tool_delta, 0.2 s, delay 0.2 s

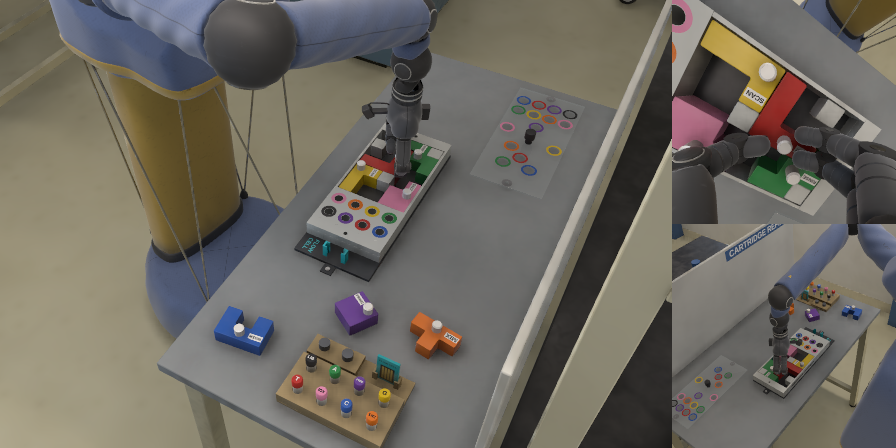R 142 1022 1126, -1 100 8, 0 -8 100, 26, tips 0 -28 159, 15 21 160, -15 21 160. Base. Camera 1916, 1 74 68, 100 -1 0

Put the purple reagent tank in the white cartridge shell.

R508467458500500499495t500505499i500500500m500501500
